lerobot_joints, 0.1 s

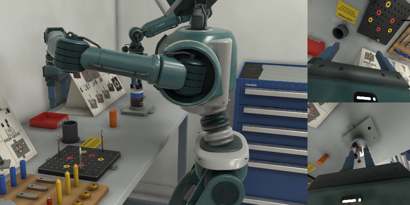R joints 23 118 -36 122 -73 68 47, 288 -453 142, 0 0 -100, -52 -86 0, 28. L joints 102 15 -94 83 -79 91 -113, 483 21 188, 0 0 -100, 0 100 0, 110. Torso joints 403. Base. Camera 28 1324 570, 10 -95 -28, -99 -10 1
{"right_j1.pos": 22.7, "right_j2.pos": 117.6, "right_j3.pos": -36.2, "right_j4.pos": 122.5, "right_j5.pos": -73.1, "right_j6.pos": 68.2, "right_j7.pos": 46.5, "right_grip.pos": 25, "left_j1.pos": 101.5, "left_j2.pos": 15.0, "left_j3.pos": -93.7, "left_j4.pos": 82.5, "left_j5.pos": -78.9, "left_j6.pos": 90.8, "left_j7.pos": -112.7, "left_grip.pos": 100, "t1.pos": 403.3, "forward.pos": 0.0, "left.pos": 0.0, "turn_left.pos": 0.0}

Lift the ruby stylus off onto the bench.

{"right_j1.pos": 19.7, "right_j2.pos": 119.7, "right_j3.pos": -35.1, "right_j4.pos": 122.5, "right_j5.pos": -71.3, "right_j6.pos": 65.7, "right_j7.pos": 73.7, "right_grip.pos": 25, "left_j1.pos": 101.5, "left_j2.pos": 15.0, "left_j3.pos": -93.7, "left_j4.pos": 82.6, "left_j5.pos": -78.9, "left_j6.pos": 90.8, "left_j7.pos": -112.7, "left_grip.pos": 100, "t1.pos": 403.3, "forward.pos": 0.0, "left.pos": 0.0, "turn_left.pos": 0.0}
